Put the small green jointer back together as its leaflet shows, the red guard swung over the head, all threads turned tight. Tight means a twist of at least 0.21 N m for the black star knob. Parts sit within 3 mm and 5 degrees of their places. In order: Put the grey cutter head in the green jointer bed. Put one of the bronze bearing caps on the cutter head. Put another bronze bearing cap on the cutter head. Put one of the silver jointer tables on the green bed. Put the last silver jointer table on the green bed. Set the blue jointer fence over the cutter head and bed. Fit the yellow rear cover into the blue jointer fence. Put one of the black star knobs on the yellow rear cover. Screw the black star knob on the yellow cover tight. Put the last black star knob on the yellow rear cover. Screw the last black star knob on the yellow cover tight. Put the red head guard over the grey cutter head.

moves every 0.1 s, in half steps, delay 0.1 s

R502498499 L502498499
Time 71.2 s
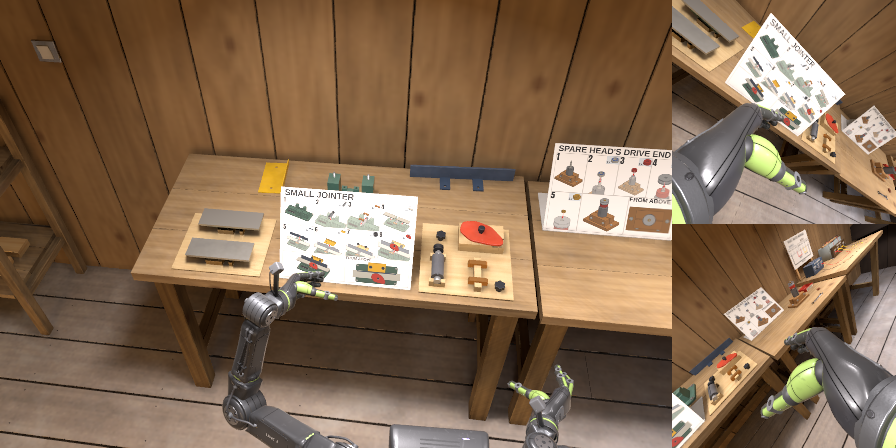C546 R606824427477541588596495527096t515488623i521606624m504606625r487607622l472604602e658815342 L482812487592534521533464413096t515512623i521394624m504394625r487393622l472396602e429855426

R502496499 L502496499
R502490499e500490500 L502488499e500490500
R501480497e500480500 L501478497e500480500
R503470497e501470502 L501468497e500472500
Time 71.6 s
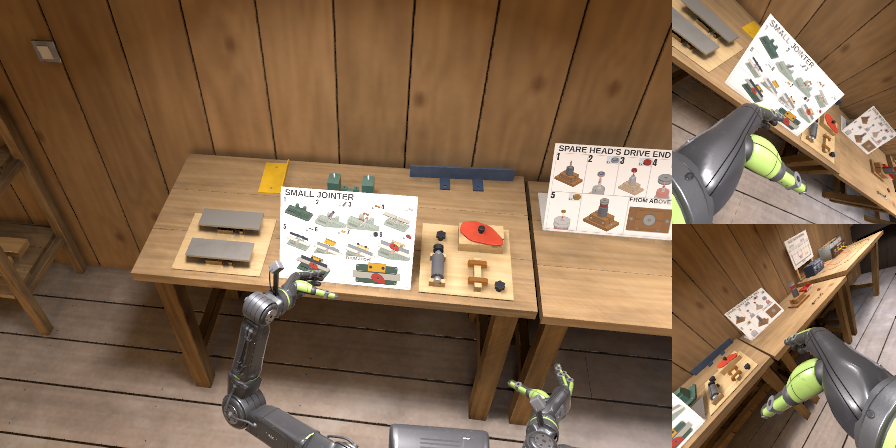C546 R606823428477541588596495527096t515488623i521606624m504606625r487607622l472604602e658814342 L482810487592534520533464413096t515512623i521394624m504394625r487393622l472396602e429854426

R504462499e501462502 L502460499e502464499
R502454499e498454501 L502452499e500456500
R502448499e498454501 L502448499e497448499
R502448499e498454501 L501448497e497450499
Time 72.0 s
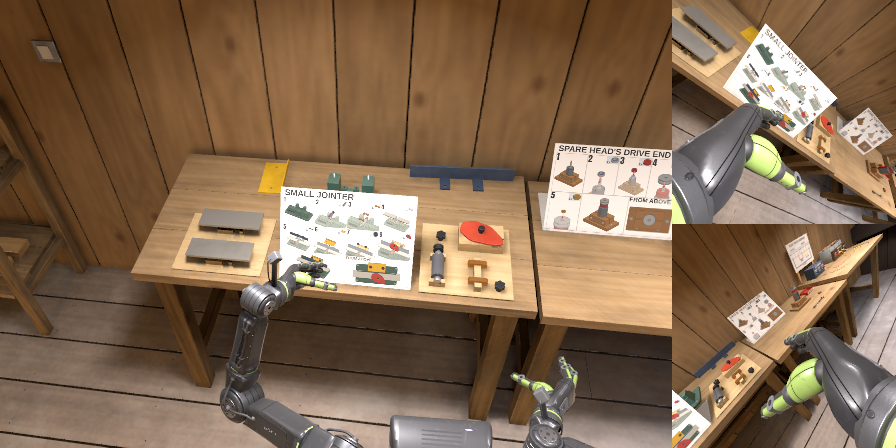C546 R606814427477541588596495527096t515488623i521606624m504606625r487607622l472604602e658806342 L482801487592534521533464413096t515512623i521394624m504394625r487393622l472396602e429845426

R501452497e498454501 L501452497e500454500
R501458497e498458501 L504456499e501460502
R502460499e501462502 L504460499e500462500
R502460499e501460502 L501458497e500462500
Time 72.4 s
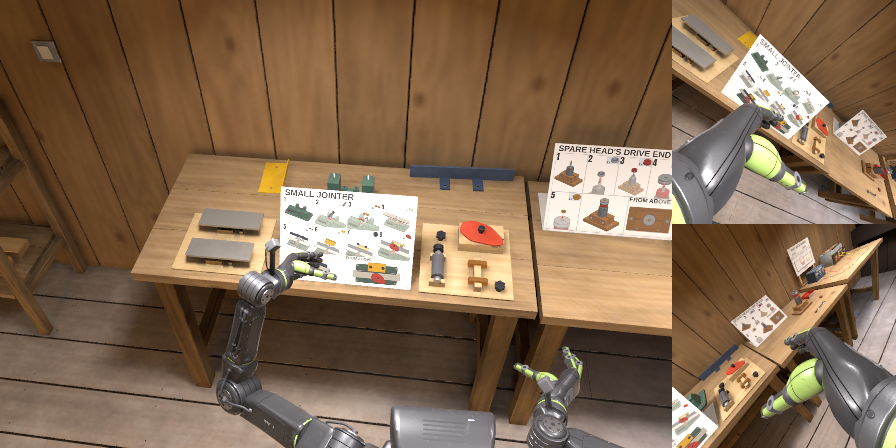C546 R606802428477541588596495527096t515488623i521606624m504606625r487607622l472604602e658794342 L482790487592534521533464413096t515512623i521394624m504394625r487393622l472396602e429832425

R501456497e500456500 L501456497e500460500
R501456497e498458501 L502454499e500458500
R501458497e501460502 L502458499e500460500
R501458497e501458502 L501458497e500460500
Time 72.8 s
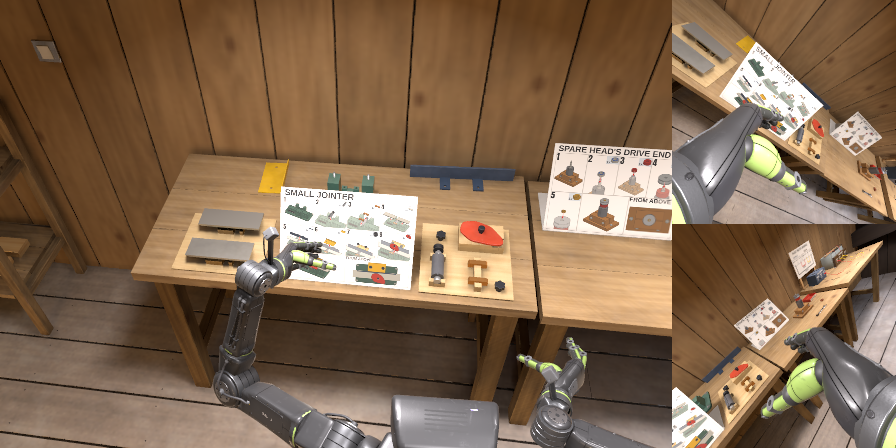C546 R606793427477541588596495527096t515488623i521606624m504606625r487607622l472604602e658785342 L482780487592534520533464413096t515512623i521394624m504394625r487393622l472396602e429823425

R501456497e500456500 L501456497e500460500
R502460499e500460500 L501458497e501462502
R502464499e501464502 L501462497e500464500
R501462497e501462502 L501460497e500462500
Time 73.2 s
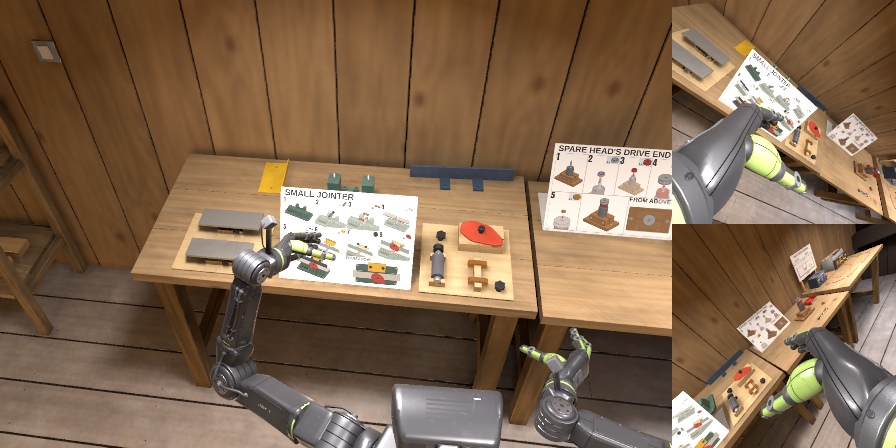C546 R606785428477541588596495527096t515488623i521606624m504606625r487607622l472604602e658778342 L482773487592534520533464413096t515512623i521394624m504394625r487393622l472396602e429816426

R501456496e500458500 L501456497e500458500
R501458497e500460500 L501456497e500460500
R501462497e501462502 L503460497e501464502
R501460497e501462502 L503460497e500464500
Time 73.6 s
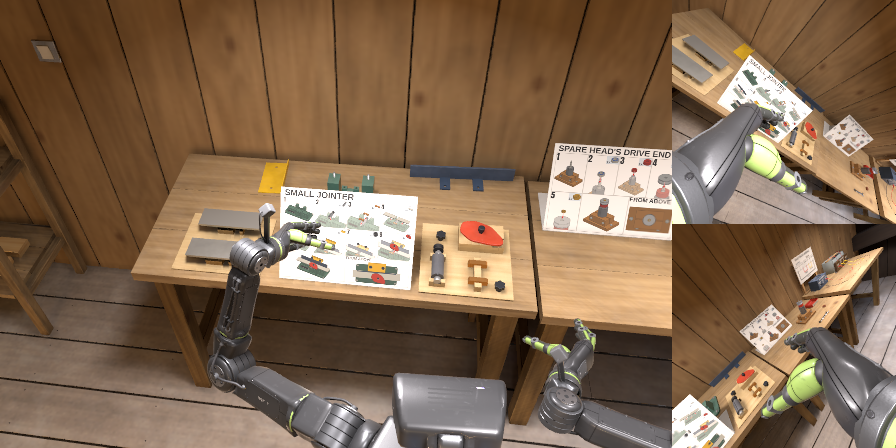C546 R606777428477541588596495527096t515488623i521606624m504606625r487607622l472604602e658769342 L482764487592534520533464413096t515512623i521394624m504394625r487393622l472396602e429807425

R501460497e501460502 L501460497e500464500
R501460497e501460502 L501460496e502464499
R501466496e501462502 L501464496e503468501
R501474496e501468502 L501472497e503476501
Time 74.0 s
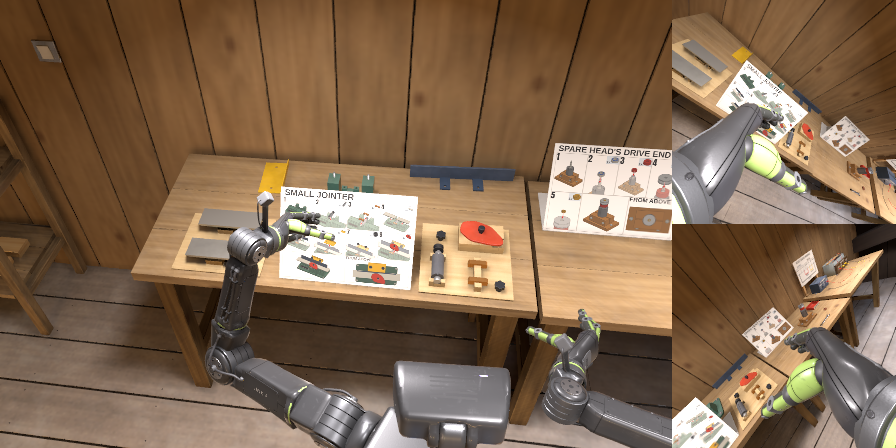C546 R606768428477541588596495527096t515488623i521606624m504606625r487607622l472604602e658760342 L482755487592534520533464413096t515512623i521394624m504394625r487393622l472396602e429799425

R501482497e501480502 L501480497e502484499
hold
hold
hold
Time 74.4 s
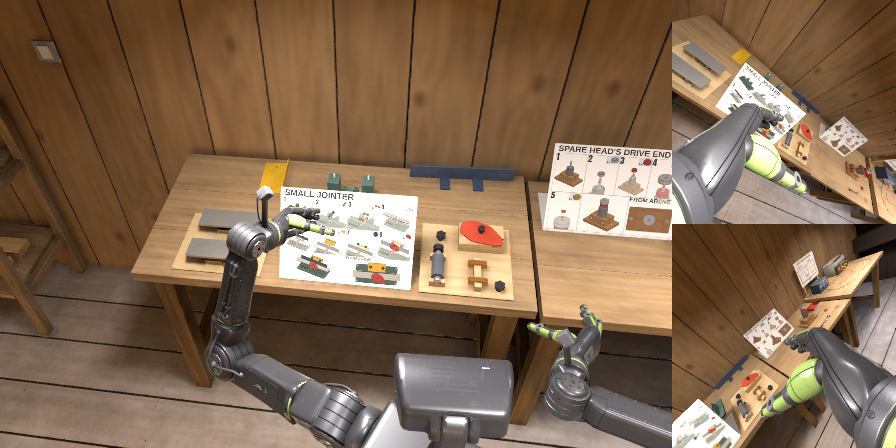C546 R606766428477541588596495527096t515488623i521606624m504606625r487607622l472604602e658756342 L482753488592534520533464413096t515512623i521394624m504394625r487393622l472396602e429796426

hold
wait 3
R501504496498500501500
R500510494495498504500
R500516494491496505500
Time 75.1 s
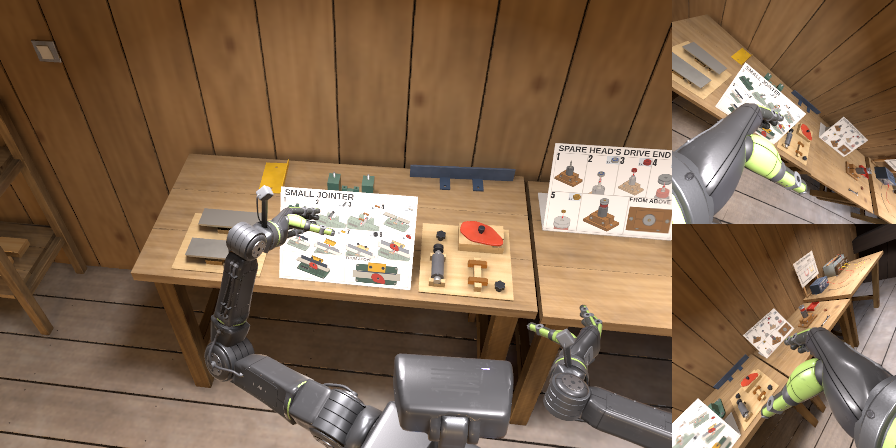C546 R606766428477541588596495527096t515488623i521606624m504606625r487607622l472604602e658756342 L482753488592534520533464413096t515512623i521394624m504394625r487393622l472396602e429795426

R500522494488496507500e503500490
R499528492486494509500e500498487
R498534488483494511500e503502486
R495538485480494514500e505502485
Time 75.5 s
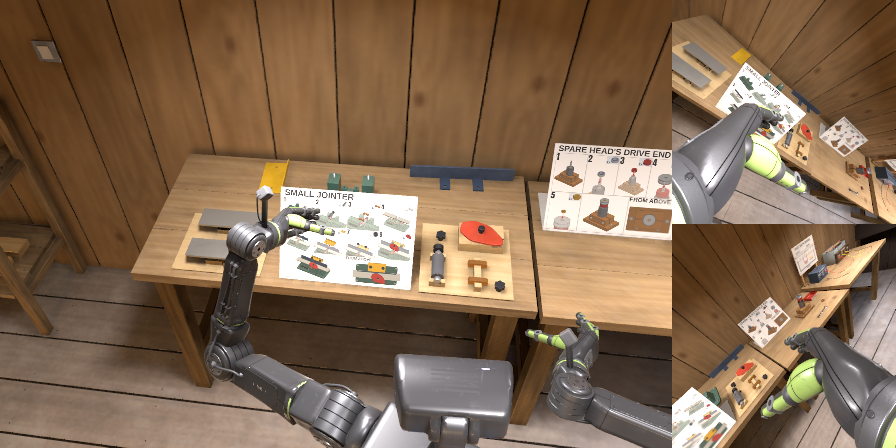C546 R606772427472548583595503531096t515488623i521606624m504606625r487607622l472604602e659757340 L482753488592534520533464413096t515512623i521394624m504394625r487393622l472396602e429795426

R492542484478492516500e505506485
R491544480477490519500e506508481
R489546476477490523500e504508477
R483546472475490526500e506508476
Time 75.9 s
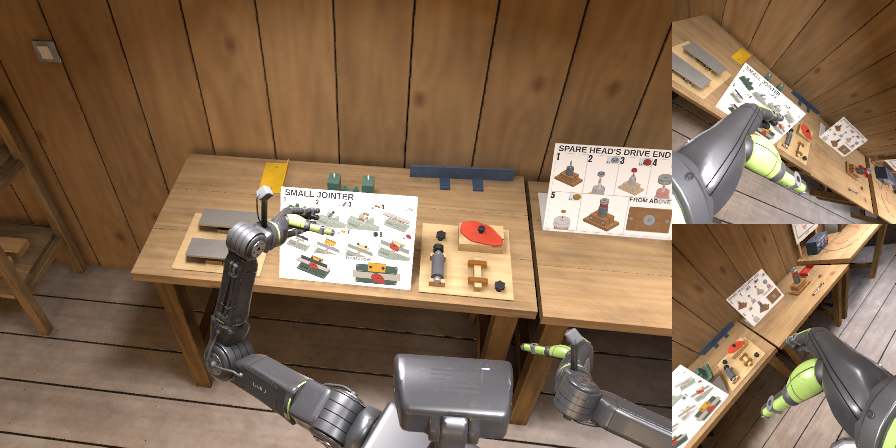C546 R603783423458557571591523535096t515488623i521606624m504606625r487607622l472604602e661759335 L482752488592534520533464413096t515512623i521394624m504394625r487393622l472396602e429795426

R479544467473490531500e506510475
R477540466473492536500e506510475
R472534463474492539500e506510470
R469526460475492543500e505512468
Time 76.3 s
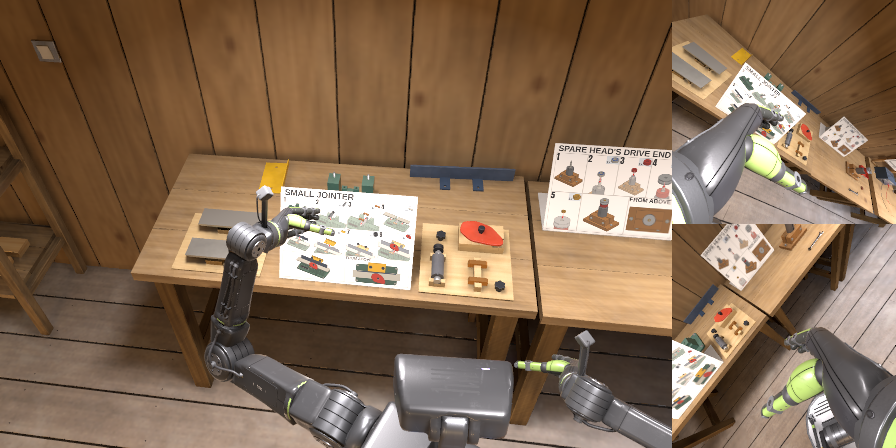C546 R598792417442557558581548533096t515488623i521606624m504606625r487607622l472604602e662760331 L482752488592534520533464413096t515512623i521394624m504394625r487393622l472396602e429795426

R467516461477494549500e505514466
R465506464479498552500e504512464
R467494467482500556500e503516463 L501498496
R469482473484504561500e503518461
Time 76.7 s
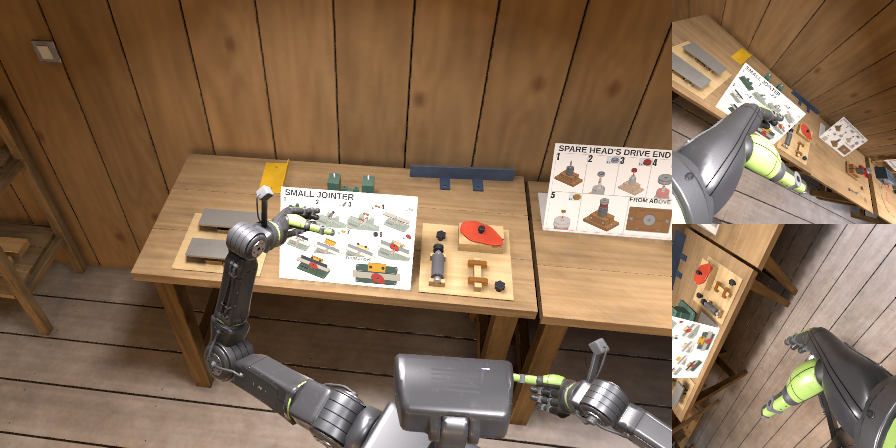C546 R590796408422541547556579525096t515488623i521606624m504606625r487607622l472604602e663763323 L482752488592534520533464413096t515512623i521394624m504394625r487393622l472396602e429795426

R475470479485508565500e501514457
R484458487488512566500e499516458
R499448496490518567500e499518456
R513444506491524569500e497518456
